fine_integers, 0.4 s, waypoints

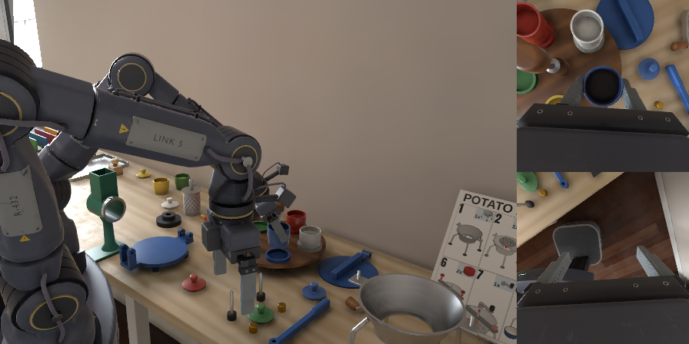R 339 -289 252, 0 0 -100, 0 -100 0, 110. L 611 90 119, 46 -7 -88, -13 -99 0, 58. Base. Camera 102 -919 687, 38 86 -34, 91 -40 1
33901,-28924,25217,-31409,0,34,11000,61081,9035,11928,30084,-1993,7466,5815,0,0,0

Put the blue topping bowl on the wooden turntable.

33919,-28918,25219,-31413,0,38,11000,61121,9275,11939,30087,-1984,7475,5217,-9,15,0
